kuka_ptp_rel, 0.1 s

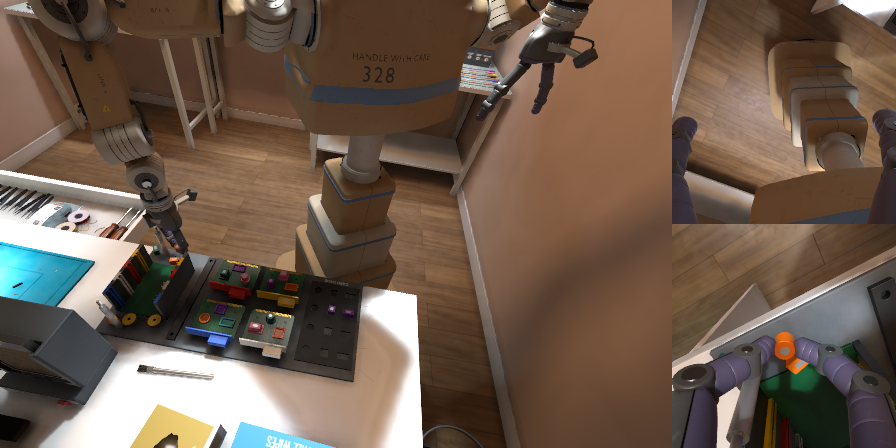R joints 53 98 -115 107 -28 -11 63, 98 -554 45, 0 0 -100, 87 49 0, 10, tips 0 -13 146, 0 14 146. L joints 143 20 -103 119 -69 46 -78, 281 144 438, 0 0 -100, 0 -100 0, 126, tips 0 75 146, 0 -74 147. Torso joints 567. Base. Camera 682 -431 689, -61 33 -72, 38 92 11

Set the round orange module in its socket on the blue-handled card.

R: PTP_REL {A1 0.81, A2 3.08, A3 3.93, A4 2.97, A5 -4.95, A6 0.28, A7 0.64}
R: GRIP(0.0)
